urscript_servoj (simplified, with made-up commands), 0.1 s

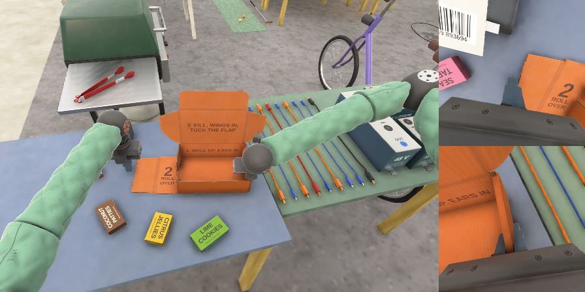R joints 100 42 -113 121 -118 83 -65, 723 -175 22, 39 -24 -89, -53 -85 0, 9. L joints 87 31 -91 74 88 -86 12, 950 174 30, 0 0 -100, -52 -86 0, 0. Torso joints 532. Base. Camera 351 241 759, 53 -41 -75, -57 -82 5
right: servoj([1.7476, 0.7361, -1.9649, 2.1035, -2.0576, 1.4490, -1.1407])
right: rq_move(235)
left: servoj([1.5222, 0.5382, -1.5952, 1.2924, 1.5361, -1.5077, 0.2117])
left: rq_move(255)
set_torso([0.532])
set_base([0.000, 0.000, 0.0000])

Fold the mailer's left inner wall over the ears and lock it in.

right: servoj([1.7433, 0.7270, -1.9831, 2.1099, -2.1115, 1.4637, -1.1106])
right: rq_move(255)
left: servoj([1.5146, 0.5367, -1.6011, 1.2906, 1.5327, -1.4956, 0.2117])
set_torso([0.531])
set_base([0.000, 0.000, -0.0002])
